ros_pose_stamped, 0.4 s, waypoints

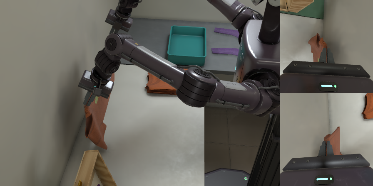R 693 -197 383, 42 1 -91, -91 -2 -42, 3. L 680 245 384, 43 1 -91, 90 2 43, 3. Base. Camera 328 1131 1245, 13 -74 -66, -99 -17 -1
right_pose: {position: {x: 0.6930, y: -0.1975, z: 0.3831}, orientation: {x: -0.699, y: 0.682, z: -0.152, w: 0.153}}
right_gripper: {position: 0.0031}
left_pose: {position: {x: 0.6801, y: 0.2447, z: 0.3840}, orientation: {x: 0.683, y: 0.698, z: 0.157, w: 0.151}}
left_gripper: {position: 0.0030}
base: {forward: 0.0000, left: 0.0000, turn_left: 0.000}

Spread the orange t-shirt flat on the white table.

right_pose: {position: {x: 0.6655, y: -0.1971, z: 0.3599}, orientation: {x: -0.699, y: 0.682, z: -0.152, w: 0.154}}
right_gripper: {position: 0.0000}
left_pose: {position: {x: 0.6523, y: 0.2450, z: 0.3599}, orientation: {x: 0.682, y: 0.698, z: 0.157, w: 0.152}}
left_gripper: {position: 0.0000}
